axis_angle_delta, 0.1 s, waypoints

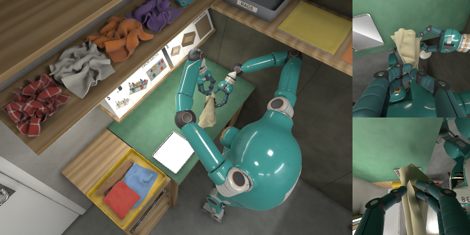R 355 -190 192, 4 77 -64, -100 5 0, 17, tips 0 -17 145, 12 18 146, -12 17 146. L 373 -114 379, -39 -11 -91, -22 -95 21, 0, tips 0 6 143, 12 -6 145, -12 -6 145. Base. Camera 41 615 1422, 30 -41 -86, -79 -62 1

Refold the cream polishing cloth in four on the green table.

right position: -0.1 0.0 0.1; gripper: 0.8; thumb: 0.0 0.5 0.0; index: 0.0 -0.5 0.0; middle: 0.0 -0.3 0.0
left position: 0.0 0.0 0.0; rotation: 0.03 0.03 1.00 0.6; thumb: 0.0 -1.3 -0.7; index: 0.0 1.0 -0.5; middle: 0.0 1.0 -0.5
base: 0.0 0.0 0.0
